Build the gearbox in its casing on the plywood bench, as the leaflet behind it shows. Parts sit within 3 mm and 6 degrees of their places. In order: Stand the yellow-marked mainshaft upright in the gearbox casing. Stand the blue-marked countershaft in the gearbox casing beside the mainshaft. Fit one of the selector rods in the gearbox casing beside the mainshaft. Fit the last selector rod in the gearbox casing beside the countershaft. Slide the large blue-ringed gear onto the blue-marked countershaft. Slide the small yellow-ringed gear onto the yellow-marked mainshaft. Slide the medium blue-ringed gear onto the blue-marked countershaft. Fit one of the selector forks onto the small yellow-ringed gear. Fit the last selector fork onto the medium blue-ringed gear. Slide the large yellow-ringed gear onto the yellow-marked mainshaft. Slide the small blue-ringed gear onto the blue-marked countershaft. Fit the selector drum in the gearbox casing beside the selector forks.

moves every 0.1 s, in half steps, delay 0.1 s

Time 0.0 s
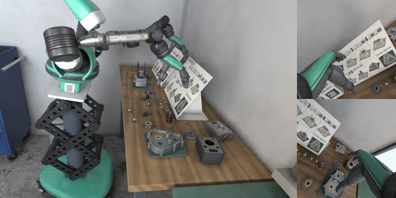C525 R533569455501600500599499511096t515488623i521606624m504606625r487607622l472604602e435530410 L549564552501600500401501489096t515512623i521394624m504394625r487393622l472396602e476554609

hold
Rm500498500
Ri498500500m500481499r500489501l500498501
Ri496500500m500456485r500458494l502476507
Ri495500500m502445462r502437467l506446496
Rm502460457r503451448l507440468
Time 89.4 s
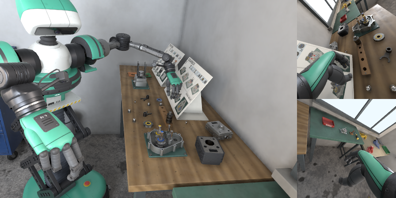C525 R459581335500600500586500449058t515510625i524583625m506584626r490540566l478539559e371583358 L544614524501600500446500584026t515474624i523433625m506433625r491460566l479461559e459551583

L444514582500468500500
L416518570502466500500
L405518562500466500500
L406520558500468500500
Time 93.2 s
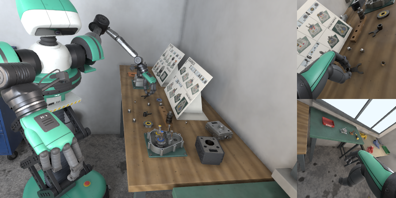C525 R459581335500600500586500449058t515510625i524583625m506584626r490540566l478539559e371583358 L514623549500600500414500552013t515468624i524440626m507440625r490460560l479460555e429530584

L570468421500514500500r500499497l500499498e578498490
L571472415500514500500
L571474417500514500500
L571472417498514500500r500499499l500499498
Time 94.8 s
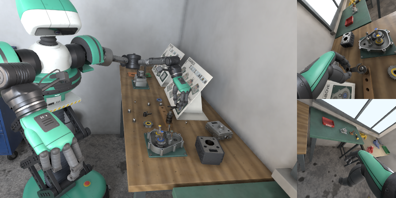C525 R459581335500600500586500449058t515510625i524583625m506584626r490540566l478539559e371583358 L547605473500600501442499581013t515468624i524440626m507440625r490458556l478458551e486583555

L463496394500514500500
L463498396500514500500
L464500398500514500500
L472504419498512500500
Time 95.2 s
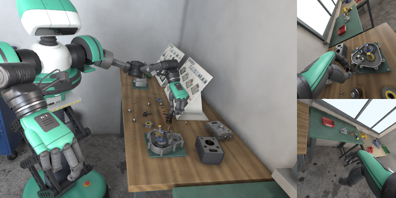C525 R459581335500600500586500449058t515510625i524583625m506584626r490540566l478539559e371583358 L540605451500600501451499587013t515468624i524440626m507440625r490458556l478458551e491588538

L481510443498508500500
L490510471
L494504491500502500500
L498498500
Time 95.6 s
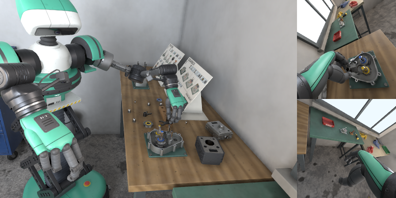C525 R459581335500600500586500449058t515510625i524583625m506584626r490540566l478539559e371583358 L536607440500600500455500589013t515467624i524440626m507440625r490458556l478458551e492590532

hold
hold
hold
L498504500498500502500
L498508500497498504500
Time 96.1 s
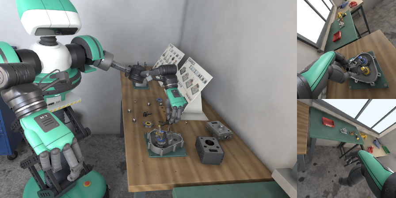C525 R459581335500600500586500449058t515510625i524583625m506584626r490540566l478539559e371583358 L536607440499600500455500589013t515467624i524440626m507440625r490458556l478458551e492590532

L498512500
L500516500
L500524500
L500530500
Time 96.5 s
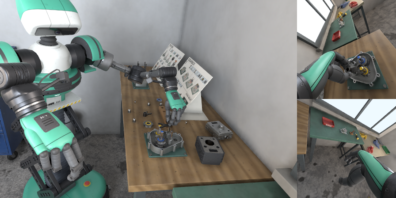C525 R459581335500600500586500449058t515510625i524583625m506584626r490540566l478539559e371583358 L536611440498600499455500589013t515467624i524440626m507440625r490458556l478458551e491591533

L500532500
L500530502
L500518502
hold
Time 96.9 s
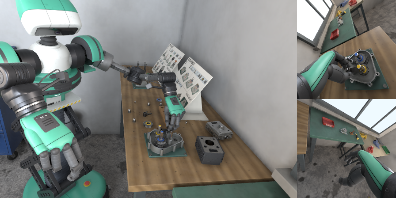C525 R459581335500600500586500449058t515510625i524583625m506584626r490540566l478539559e371583358 L536617440498600499455500589013t515467624i524440626m507440625r490458556l478458551e490593534

hold
hold
hold
L500506500500502500500
